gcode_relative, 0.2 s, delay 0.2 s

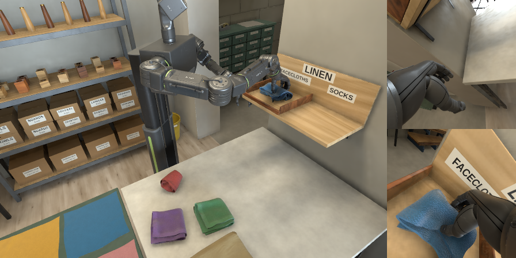R 560 149 348, 1 2 -100, 59 81 2, 36, tips 13 15 104, 18 64 106, 3 64 105, -11 66 101, -24 65 92. L 360 281 157, 13 0 -99, -99 1 -13, 60, tips 13 -3 104, 18 -76 105, 3 -75 105, -11 -76 102, -23 -77 91. Base. Camera 662 -978 907, -38 72 -58, 90 42 -8

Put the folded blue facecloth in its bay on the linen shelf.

T1 G91 G1 X1.4 Y1.3 Z-0.1 A0.0 B0.0 C0.0 S58.3
T1 M100 (thumb) 0.1 -4.2 -0.4
T1 M100 (index) -0.1 4.6 -0.1
T1 M100 (middle) 0.1 4.5 -0.4
T1 M100 (ring) 0.0 3.4 -0.4
T1 M100 (little) -0.6 3.6 0.1
T2 G91 G1 X0.0 Y0.0 Z0.0 A0.0 B0.0 C0.0 S59.7
